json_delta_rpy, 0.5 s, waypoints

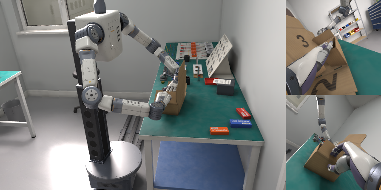R 458 -135 92, 3 72 -70, -2 70 72, 34, tips 15 22 125, 24 71 125, 7 72 125, -10 40 66, -21 39 60. L 440 80 6, -14 -52 -84, -6 86 -51, 29, tips 54 -105 74, 27 -144 97, 4 -153 102, -18 -145 97, -40 -123 84. Base. Camera 769 -1355 764, -30 84 -44, 95 31 -6

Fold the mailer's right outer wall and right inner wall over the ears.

{"right": {"position": {"x": 0.9, "y": 26.4, "z": -10.0}, "rotation": {"roll": -14.3, "pitch": -7.5, "yaw": -0.5}, "grip": 0.37, "thumb": {"thumb_x": 0.1, "thumb_y": -0.1, "thumb_z": 0.0}, "index": {"index_x": 0.0, "index_y": 3.0, "index_z": 0.0}, "middle": {"middle_x": 0.3, "middle_y": 0.0, "middle_z": 0.3}, "little": {"little_x": 0.9, "little_y": 0.1, "little_z": -0.2}}, "left": {"position": {"x": -1.3, "y": 0.5, "z": -8.8}, "rotation": {"roll": 0.2, "pitch": 0.2, "yaw": 0.0}, "thumb": {"thumb_x": -2.9, "thumb_y": 0.8, "thumb_z": 2.0}, "index": {"index_x": 0.4, "index_y": 0.8, "index_z": 0.4}, "middle": {"middle_x": 0.1, "middle_y": -0.1, "middle_z": -0.1}, "ring": {"ring_x": 0.0, "ring_y": -0.1, "ring_z": -0.2}, "little": {"little_x": -0.6, "little_y": -0.9, "little_z": -0.2}}, "base": {"forward": 0.0, "left": -0.1, "turn_left": 0.0}}
